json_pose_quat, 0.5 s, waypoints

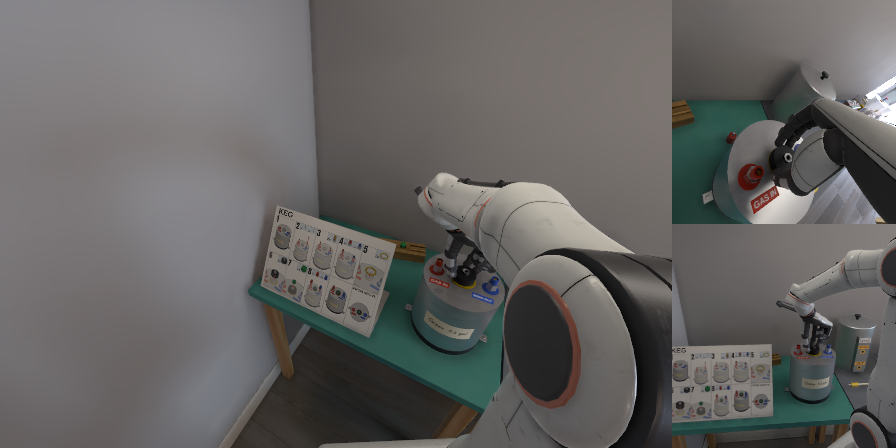R 519 -209 245, 1 -2 -100, 20 -98 2, 42, tips 13 31 176, 34 89 176, 9 101 178, -14 61 79, -31 59 72. Base. Camera 27 153 787, 79 -3 -61, -4 -100 0
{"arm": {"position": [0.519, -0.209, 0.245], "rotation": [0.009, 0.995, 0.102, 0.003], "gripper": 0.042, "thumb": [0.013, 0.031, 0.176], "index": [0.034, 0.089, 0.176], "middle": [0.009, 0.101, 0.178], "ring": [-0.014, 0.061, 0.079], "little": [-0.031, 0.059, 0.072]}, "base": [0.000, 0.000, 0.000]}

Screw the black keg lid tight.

{"arm": {"position": [0.519, -0.209, 0.246], "gripper": 0.046, "thumb": [0.013, 0.029, 0.176], "index": [0.034, 0.092, 0.177], "middle": [0.009, 0.104, 0.179], "ring": [-0.013, 0.061, 0.079], "little": [-0.032, 0.059, 0.072]}}
